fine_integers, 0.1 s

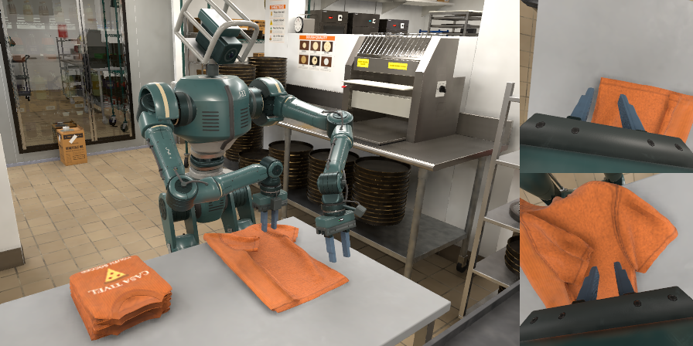R 310 55 62, 0 0 -100, -1 100 0, 28. L 595 101 78, 28 0 -96, 1 -100 0, 44. Base. Camera 1333 -681 675, -78 53 -32, 55 83 2
30971,5537,6152,-156,31398,-29,2807,59463,10134,7800,-31069,-106,-4400,4399,0,0,0

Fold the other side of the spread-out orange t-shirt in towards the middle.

30173,9411,6911,-179,31395,-6,3410,59573,10293,7634,-31074,-103,-4402,4399,1,17,1
